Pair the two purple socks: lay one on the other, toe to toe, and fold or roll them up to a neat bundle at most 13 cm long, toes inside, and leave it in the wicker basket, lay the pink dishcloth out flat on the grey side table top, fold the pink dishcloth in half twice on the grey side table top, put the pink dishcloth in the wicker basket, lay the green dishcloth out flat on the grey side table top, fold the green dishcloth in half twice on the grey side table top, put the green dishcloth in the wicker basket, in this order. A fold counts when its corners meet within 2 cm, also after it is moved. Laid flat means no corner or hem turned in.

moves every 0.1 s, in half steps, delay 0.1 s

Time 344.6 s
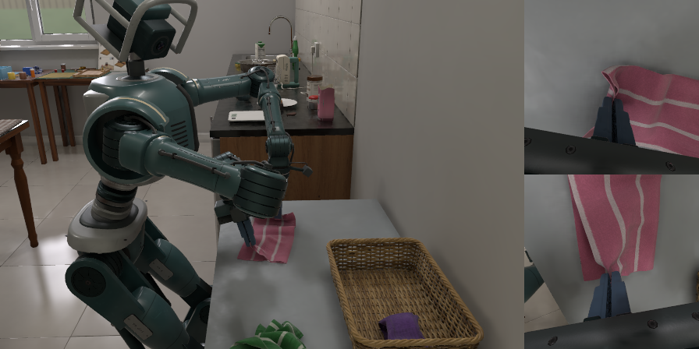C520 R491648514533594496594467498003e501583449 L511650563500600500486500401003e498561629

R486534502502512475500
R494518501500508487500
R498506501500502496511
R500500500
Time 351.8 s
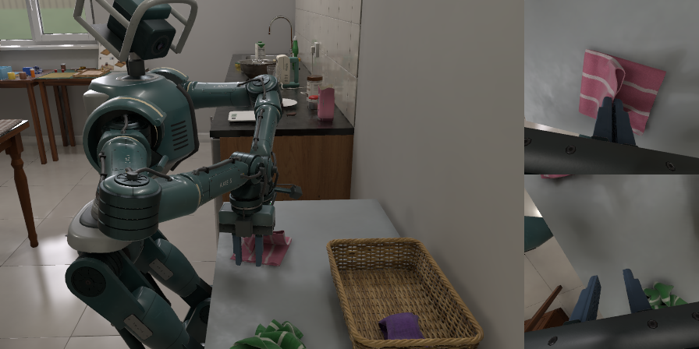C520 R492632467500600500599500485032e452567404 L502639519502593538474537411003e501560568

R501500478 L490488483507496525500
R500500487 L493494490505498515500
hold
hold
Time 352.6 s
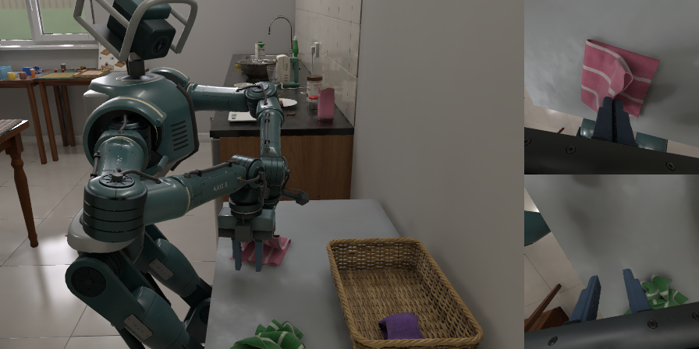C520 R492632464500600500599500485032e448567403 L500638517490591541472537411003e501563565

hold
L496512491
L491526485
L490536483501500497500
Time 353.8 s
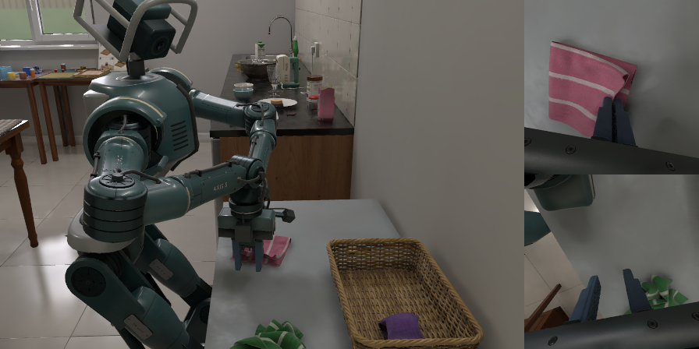C520 R492632464500600500599500485032e448567403 L499652511510593536476537410003e499576562

hold
L500498500498500501500
L499492503486500507500
L498484505471500514500
L497482508464498517500
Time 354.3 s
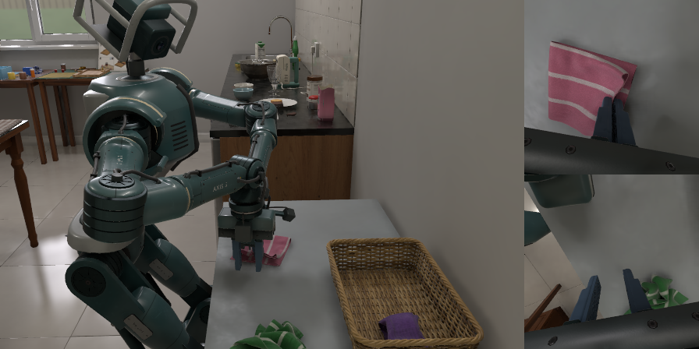C520 R492632463500600500599500485032e448567403 L498651511508594532475533409003e500575565

L495480509462498518500
L494482507463498520500
L496484506466498518500
L497490504479500512500
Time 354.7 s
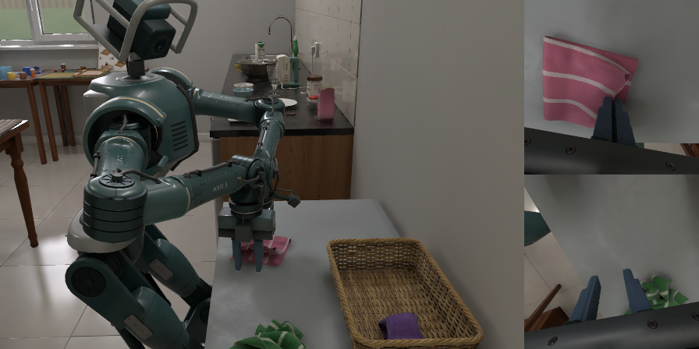C520 R492632464500600500599500485032e448567403 L497647513493600502474500403003e505577588

L498496501493500503500
hold
L500500500
R499502503503500501511
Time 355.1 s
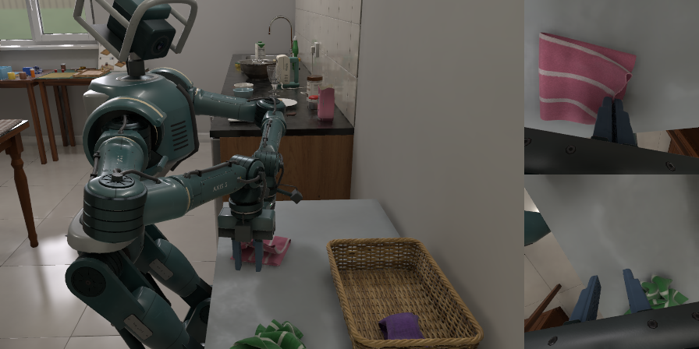C520 R492632464500600500599500485032e448567403 L497646513490599496474493404003e505578590

R494510520513496500500
R487520539524494500500
R483526552533490500500
R480530560537488498500
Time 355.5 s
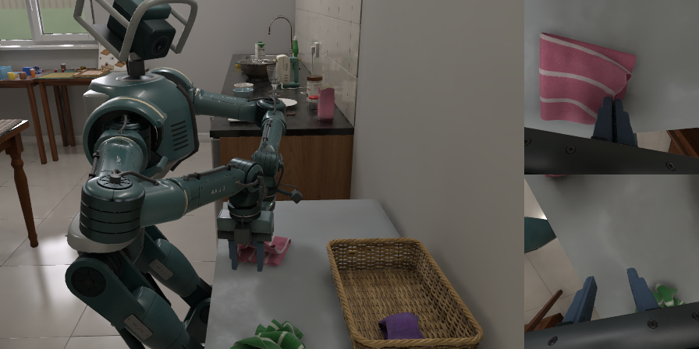C520 R491635469500599512599502488043e446568403 L497646513490599496474493404003e505578590

R480530565539490497500
R481530562539490497500
R483524552534490497500
R487518539525494497500
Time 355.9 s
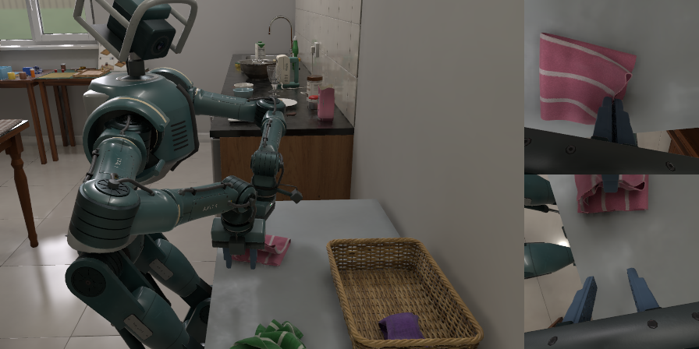C520 R486642482499592539600502497043e444570403 L497646513490599496474493404003e505578590

R494510520513498499500
hold
hold
R500500500
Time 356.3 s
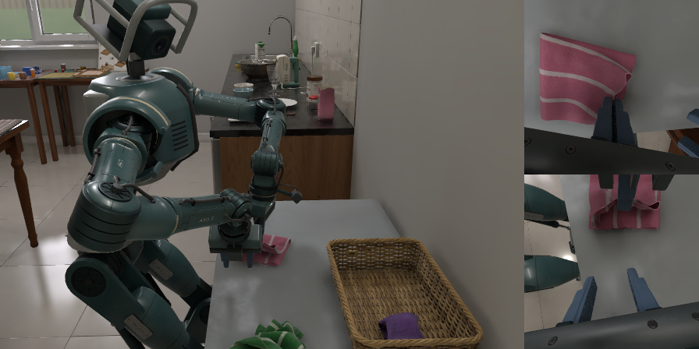C520 R485643486499588547600502499043e444570403 L497646513490599496474493404003e505578590

R499500503502500499500 L500500500498500501500
R495504518508504498500 L500500500492500502500
R490510536516508497500 L500500500486500502500
R489514547521510497500 L500500500481500502500
R490514549521510497500 L500498500479498503500
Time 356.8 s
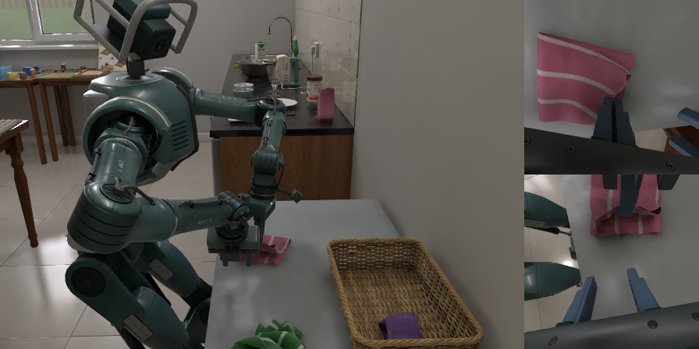C520 R484645491502584554600500495043e445572403 L497646513489599489474486404003e505580595

R490512549521510497500 L500498500478498504500e496508539
R488512550523510498500 L500500500478498504500
R490510544521508497500e520512504 L500500500481500502500
R492510535517508499500e520510506 L500500500486500502500
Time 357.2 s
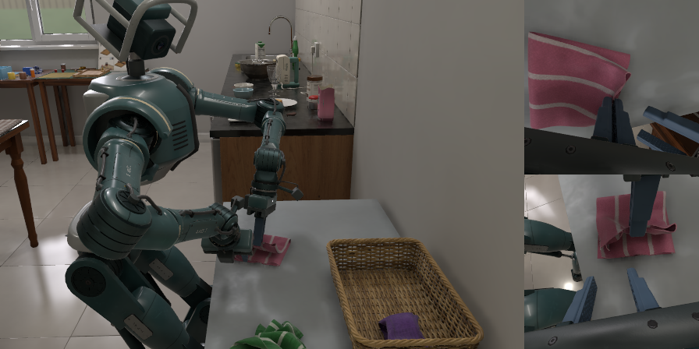C520 R481648502508575566599500488043e449575404 L497646514487595473476471407003e504582603

R496504520
R498502505
hold
R500500500 L500500500
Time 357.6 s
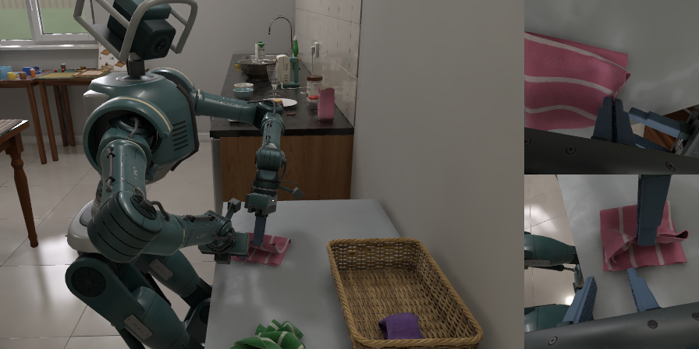C520 R480648505510571570599500485043e451576405 L497645513486594469476466409003e503583605

R501502502
R501510513
R502518523502500499500
R504516531
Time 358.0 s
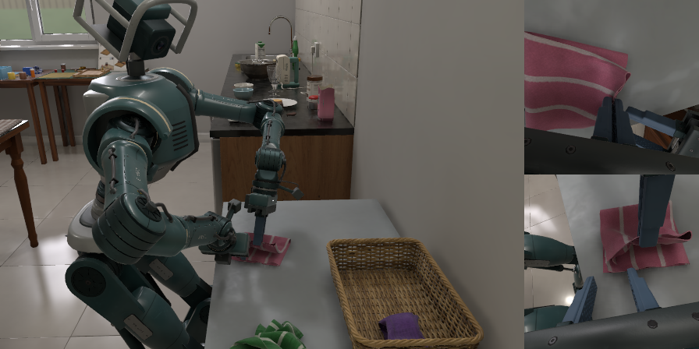C520 R481650508511570570599500485043e454578406 L497645513486594469476466409003e503583605

R506512532
R506506532
R504502531
R494500520
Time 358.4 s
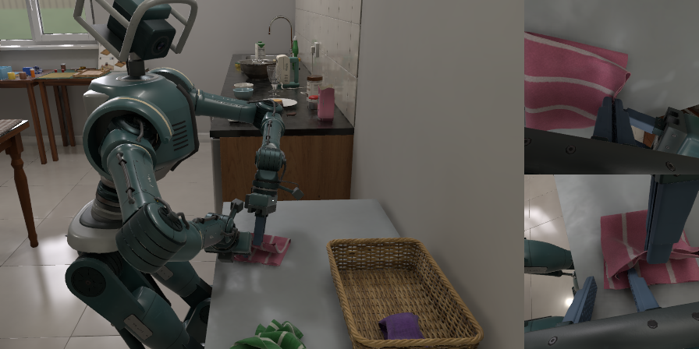C520 R482652515511570570599500485043e460584409 L497645513486594469476466409003e503583605

R484500508
R478500501
R478500501
R479500503
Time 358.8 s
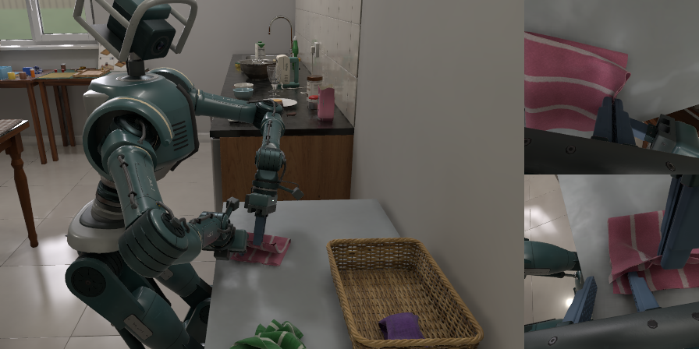C520 R478652516511570570599500485043e459585409 L497645513486594469476466409003e503583605

R481500502
R488500499
hold
hold
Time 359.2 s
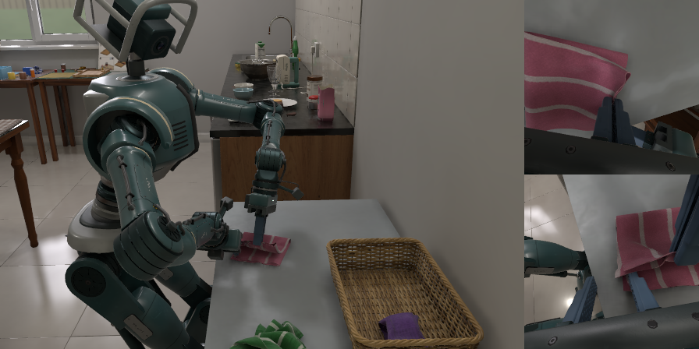C520 R475652516511570570599500485043e457586409 L497645513486594469476466409003e503583605

hold
R498500496 L503510496498500496500
R498502492 L504520494497498495500
R499502489 L504524494497498495500
R501502488 L506522493497498495500
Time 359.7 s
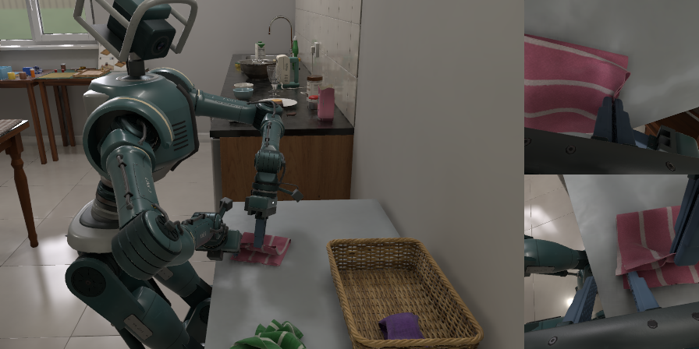C520 R475652515511570570599500485043e456585408 L498648513489594468476466409003e503585605

R499500478 L505516496502500495500
R499498465498500501500 L502508499505500497500
R503494454494498501500 L502502499510500498500
R509490449489496501500 L500502500512500497500
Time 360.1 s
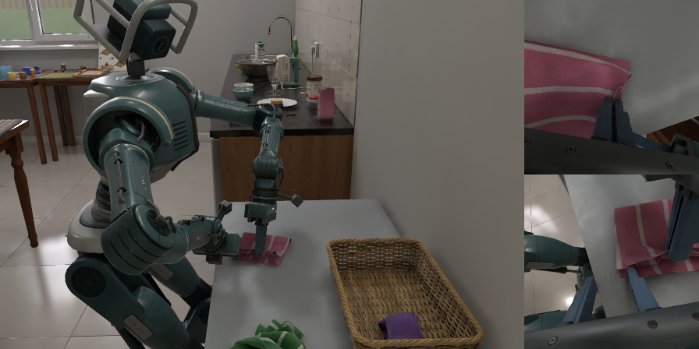C520 R475652509510571570599500485043e451579405 L499651512492595470475469408003e503585602

R516484448485496501500 L499502498512500497500
R521480450481494502500 L501504497512500497500
R524478451478492504500 L502504499517500494500
R524480453478492504500 L502502499523500493500
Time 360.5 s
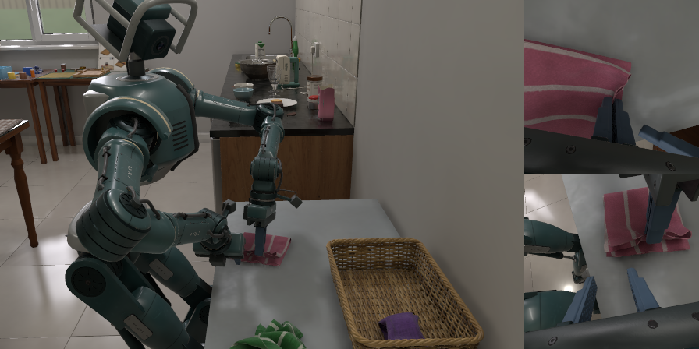C520 R479648498507579561599500489043e446573403 L499652512494598479475478406003e504583596

R521482459481494502500 L499502498530500493500
R517484466485496501500 L499502498529500491500
R509490481 L499500498519500493500
hold
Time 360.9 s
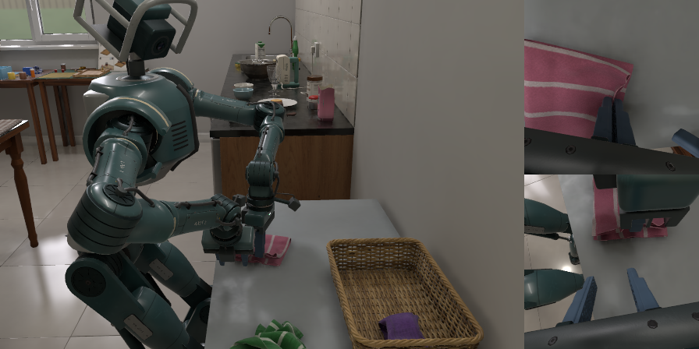C520 R483645490504586551600500493043e444571403 L499652511500600498474498403003e504580584

hold
hold
L500500500500500500513
hold
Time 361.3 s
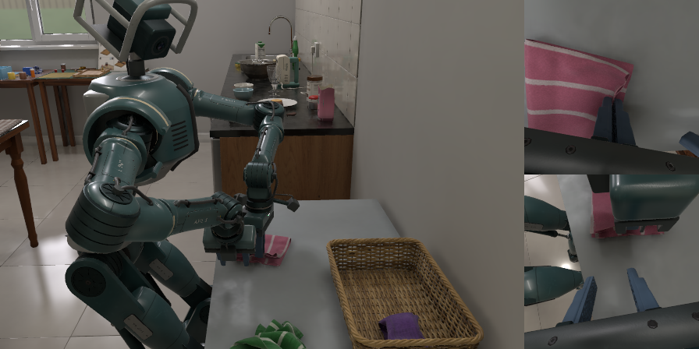C520 R483644490504586550600500493043e444571403 L499652511500600500474500403003e504580584

hold
L499500498
L497500488503500501500
L494502478506500499500
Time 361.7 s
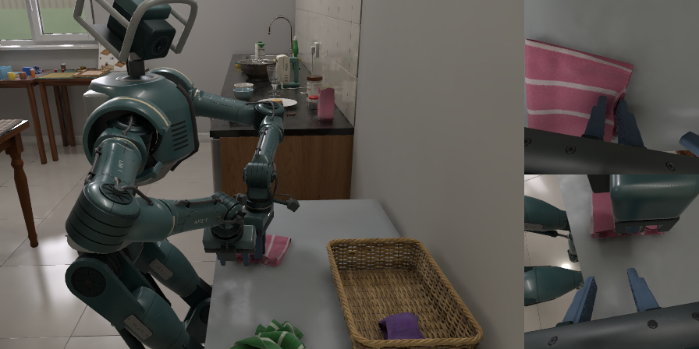C520 R483644490504586550600500493043e444571403 L499652511500600500474500403016e504580583

L492504473508500498500
R502500499498500501470 L493500475505500497500
R504498498493500508500 L495476485
R506494499488502512500 L501450502e506468504
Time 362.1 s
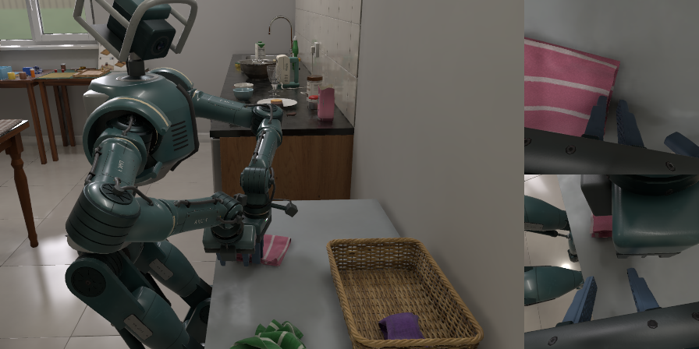C520 R483645490503587549600501493037e446571403 L497652506501600504474505404016e503579576

R506494508483504515500 L507434534498500501500e514454540
R504496518478506515500 L511432566e517460578
R504498522477508513500 L516446594496500502500e513470602
R502500523479508508500 L516464610496500502500e505472619
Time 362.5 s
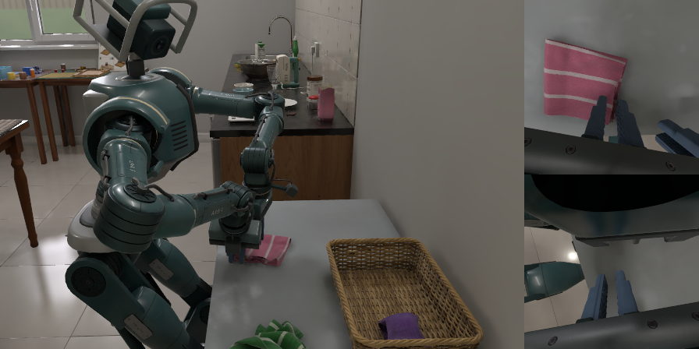C520 R484643492495593537599510489013e459573407 L499638515501600503474503403016e506571591

R499502522481506507500e571500533 L517472616496500502500
R499502522479504508500e575496538 L518472618
R502500523478506506500e573500543 L510476621498500501500
R500502524480506505500 L501480621
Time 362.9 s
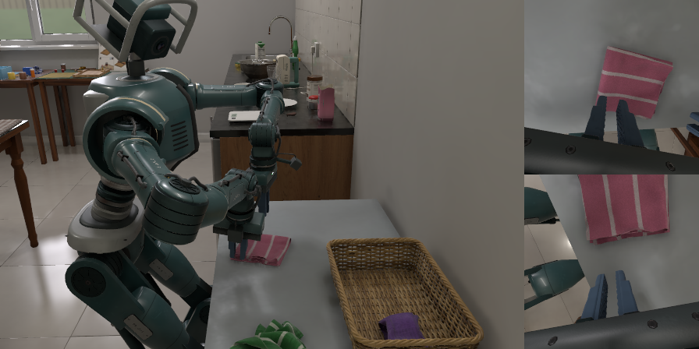C520 R484644497491597522598513483013e474573415 L502631540501600500474500403016e502566618

R498502523481506507500 L494484620
R498502523479506508500 L492486619
R499502522480506505500 L489488609
R501502522484504503500 L491490599
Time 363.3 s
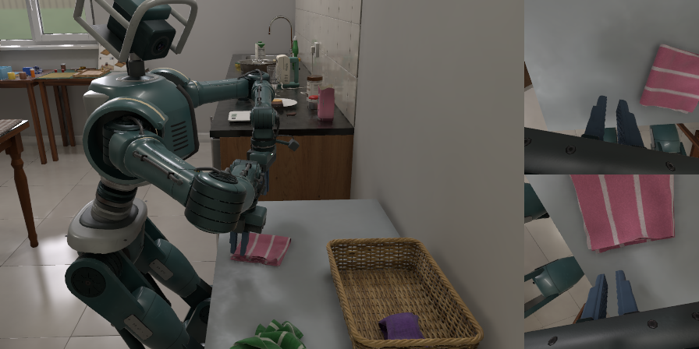C520 R484644502488599508596514476013e487574426 L501628566500600499474500403016e489564642

R499504527491502500500 L493494583501496502500
R499508536496500497500 L493496574501494502500e437492558
R501518539500500496500 L492496572502492499500
R500526538499500494500 L492496577502490499500
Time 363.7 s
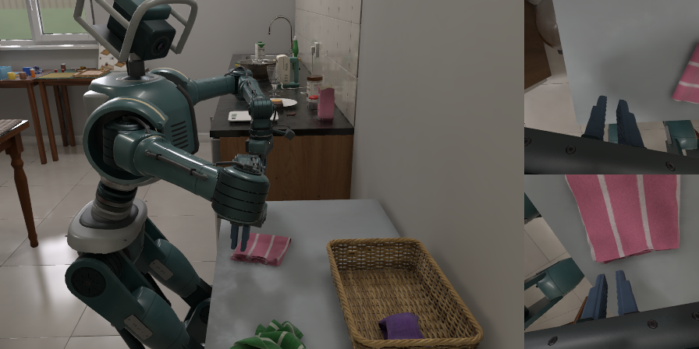C520 R484645509488599502596512474013e495576435 L499626583500600499477499403016e474563656

R502534528498500492500 L492498577500490500500
R503538516498500492500 L494498571500492500500
R503534507 L495498555
R502524504501500497500 L495498537503496501500
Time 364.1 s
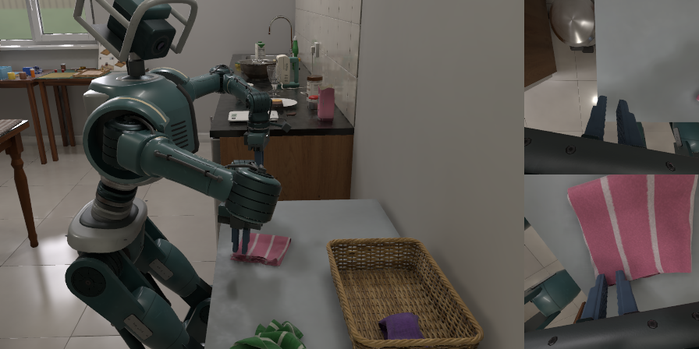C520 R485653514493600501596507474013e497581441 L497626599500600499483499401016e459564665

R502512504501500497500 L498500519
R501500502 L499500507
R500478500 L501500502500500500500
R504456500500500500521
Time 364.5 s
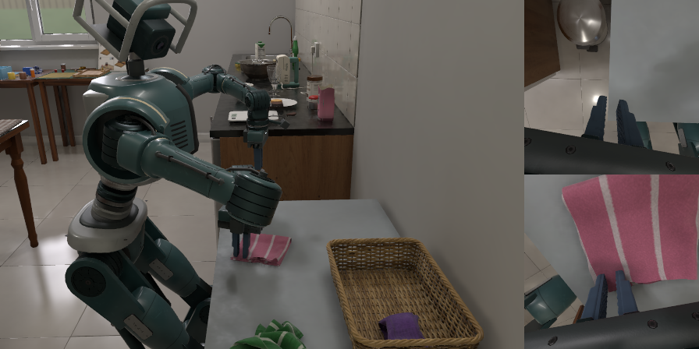C520 R485654514495600501596505474013e497581441 L496626603500600500485500401016e456565666

R537452503501500502500
R572462504502500504500
R592468503503500505500
R592468503503500505500
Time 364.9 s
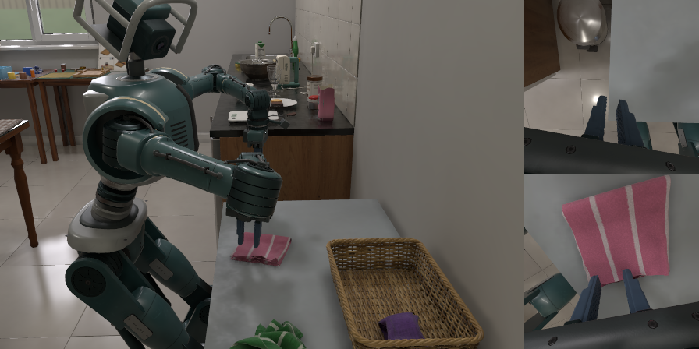C520 R495645515493600502596507474034e498575440 L496626603500600500485500401016e456565666

R577472504e508476507
R559480503501500502500
R532488503
R512496501
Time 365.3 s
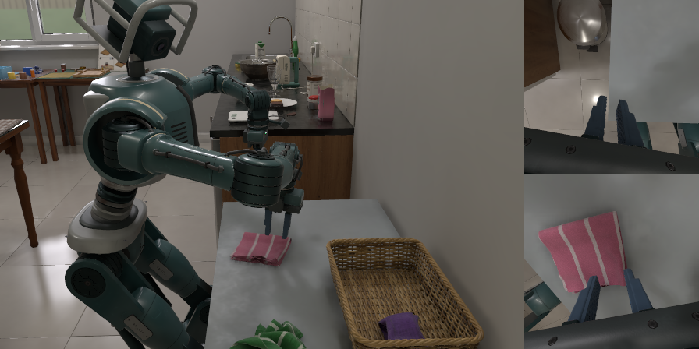C520 R510640515490599503596510474034e499571442 L496626603500600500485500401016e456565666

hold
hold
hold
hold
R500522500
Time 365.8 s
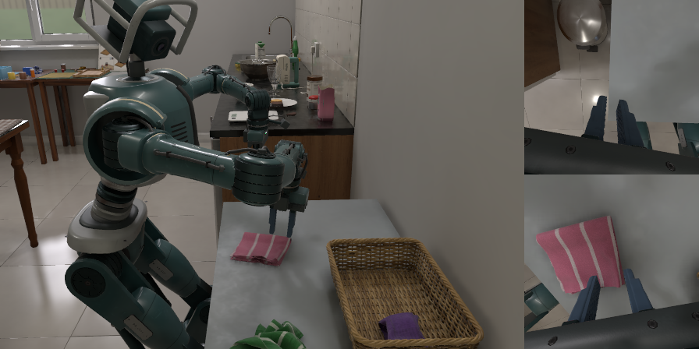C520 R511640516490600503596510474034e499571442 L496626603500600500485500401016e456565666

R503546501
R503560501
R504560503
R501552502
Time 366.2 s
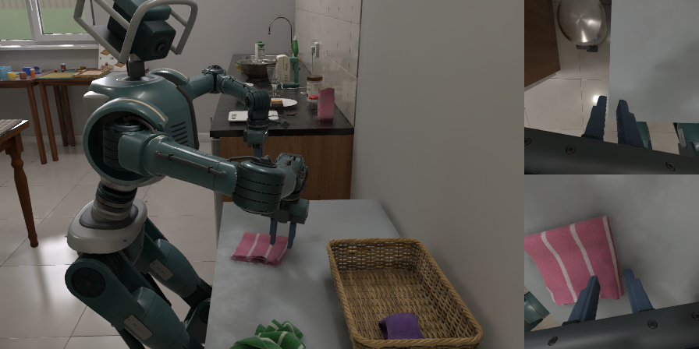C520 R511651516490599503596510474034e500577444 L496626603500600500485500401016e456565666

R500540500
R500522500
hold
hold
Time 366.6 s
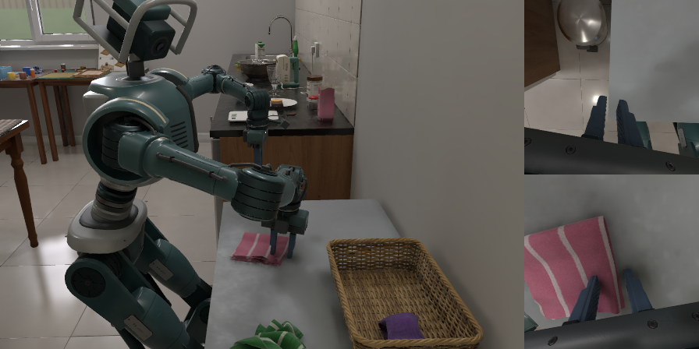C520 R511655516491600503596509474034e499580444 L496625603500600500485500401016e456565666

R498508501502500504493
R494510501503500505485
R488508503502500510500
R480508505503498512490
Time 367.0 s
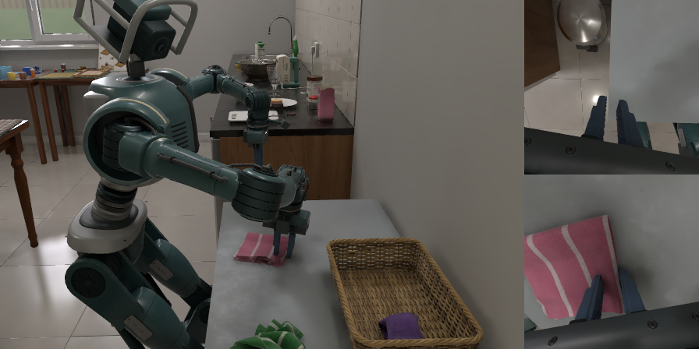C520 R512655516489599503596511474020e499580444 L497626603500600500485500401016e456565666

R480508505503498512500
R482508504502500510492
R484508503502500508492
R487508501
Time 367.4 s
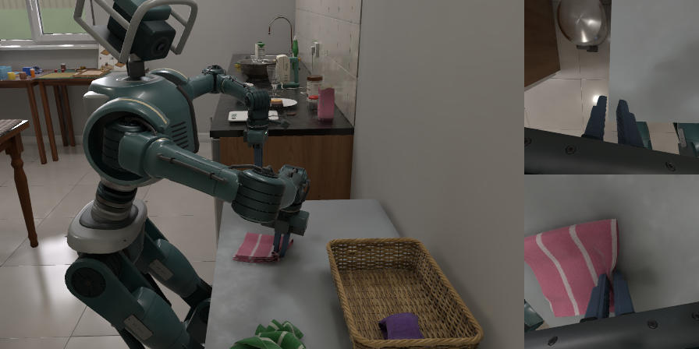C520 R509655517484599504595516474006e499581444 L496626603500600500485500401016e456565666

R493504499
R493502499
hold
R496500500
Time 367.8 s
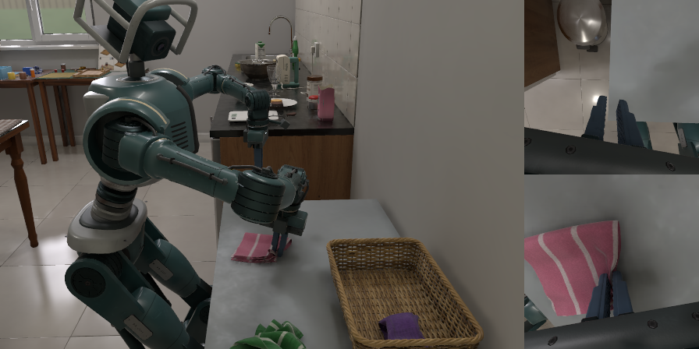C520 R508655517483598505595517475006e499581444 L496626603500600500485500401016e456565666

R489484501e501484497
R484464503
R478446506500500500495
R473438508
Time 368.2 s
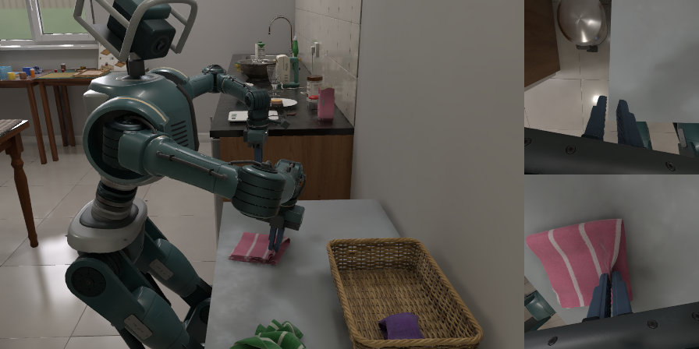C520 R505649518483598505595518474002e499577443 L496626603500600500485500401016e456565666

R474440506
R478448506
R488470503500500500500
R496490502
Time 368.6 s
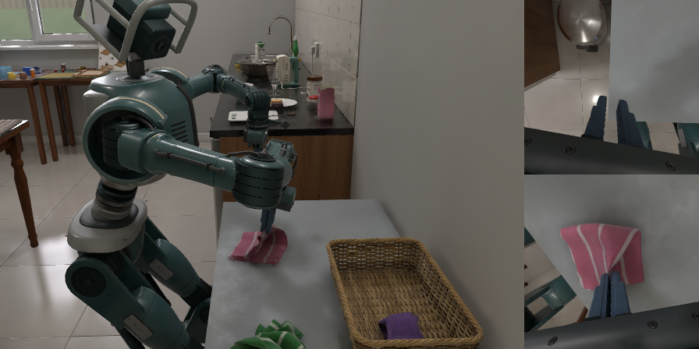C520 R501638519483599505595517474002e500572443 L496626603500600500485500401016e456565666

hold
hold
R514518496502500510500
R528536494506500517500
